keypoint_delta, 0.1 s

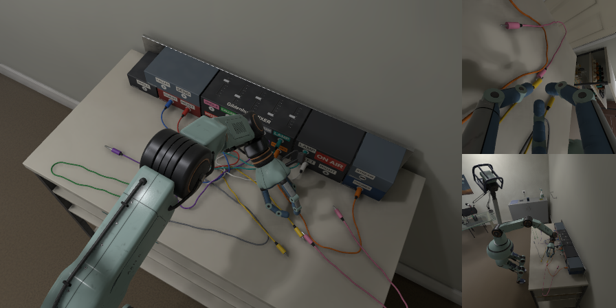R 179 990 424, 51 57 -64, -50 -42 -76, 23, tips 0 -19 147, 17 10 146, -17 10 147. Base. Camera 1046, 1 86 52, 100 -2 0

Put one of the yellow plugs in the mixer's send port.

R500503500501502504497498497t500500500i500500500m500500500 B500500500
